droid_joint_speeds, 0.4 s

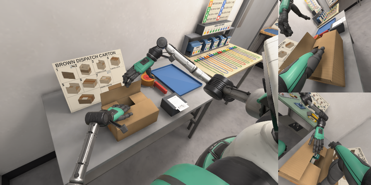R joints 65 21 -37 73 81 -92 -53, 556 -70 234, 1 5 -100, 1 100 5, 96, tips 16 -36 106, 21 130 107, 4 130 108, -12 131 104, -31 125 83. L joints 32 42 -37 107 65 -60 -23, 480 101 89, 7 -9 -99, -51 85 -11, 30, tips 55 -104 74, 22 -145 95, 5 -153 102, -17 -145 97, -39 -123 85. Torso joints 280. Base. Camera 91 292 692, 59 -46 -66, -56 -83 7

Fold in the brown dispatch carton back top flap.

[0.00, 0.00, 0.00, 0.01, 0.00, 0.00, 0.01, 0.00, 0.000, 0.000, 0.000, 0.000, 0.000, 0.000, 0.000, 0.000, 0.000, 0.000, 0.000, 0.000, 0.000, 0.000, 0.000, -0.13, 0.17, 0.21, 0.31, 0.16, 0.13, 0.05, 0.73, 0.000, 0.000, 0.000, 0.000, 0.004, 0.004, 0.000, 0.000, 0.000, 0.000, 0.000, 0.000, 0.000, 0.000, 0.000, 0.000, 0.000, 0.000, 0.000]
